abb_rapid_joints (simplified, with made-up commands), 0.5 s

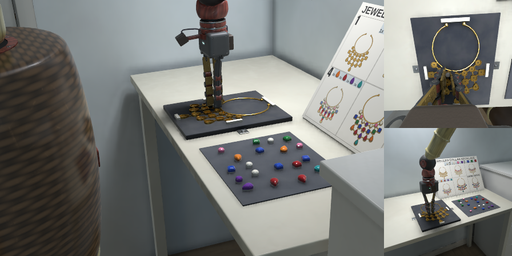R joints -32 57 26 62 0 34 42, 613 371 817, 0 1 -100, -17 -99 -1, 11. Torso joints 374. Camera 57 -674 1246, 39 83 -39, 90 -44 -6
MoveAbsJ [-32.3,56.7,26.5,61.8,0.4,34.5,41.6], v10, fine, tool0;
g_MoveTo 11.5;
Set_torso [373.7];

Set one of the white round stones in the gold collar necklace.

MoveAbsJ [-32.4,57.0,26.5,61.6,-0.3,34.2,42.2], v10, fine, tool0;
g_MoveTo 21.6;
